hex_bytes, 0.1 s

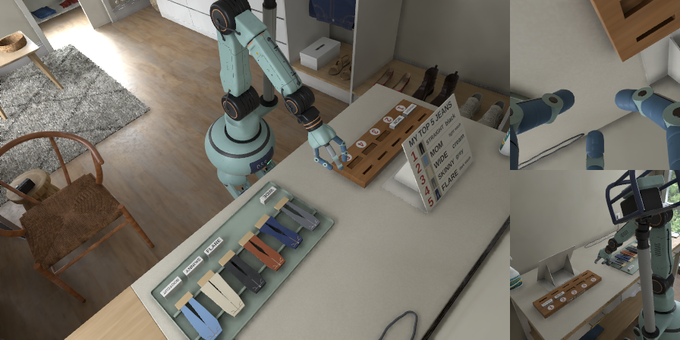R 148 879 781, 43 79 -43, 81 -55 -19, 43, tips 0 -30 146, 26 15 146, -25 15 147. Base. Camera 1001, -11 74 66, 99 15 0

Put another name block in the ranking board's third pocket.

72B71C7E889A7E185EB12800800800800800800800800800800800800
